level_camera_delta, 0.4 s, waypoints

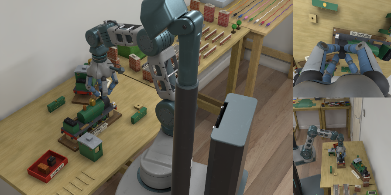R -189 983 1336, 0 100 0, -95 0 -30, 24, tips 0 -22 158, 21 0 158, 0 22 157, -22 0 158. Base. Camera 1121, 0 60 80, 100 1 0

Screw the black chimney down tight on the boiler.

R501500500500392500500t500500500i499500500m500500501r500500500 B500500500
